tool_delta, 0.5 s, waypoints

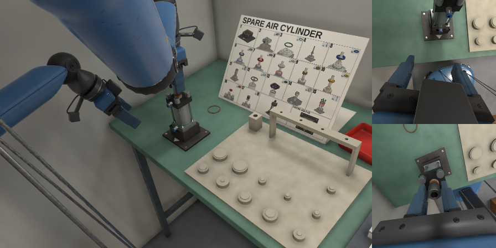R -96 438 746, 0 100 0, 52 0 -85, 30. L -237 476 679, 45 86 22, 45 0 -89, 80. Base. Camera 1431, -10 61 78, 99 15 0

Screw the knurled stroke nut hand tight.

R500500500499500427489 L500500500 B500500500
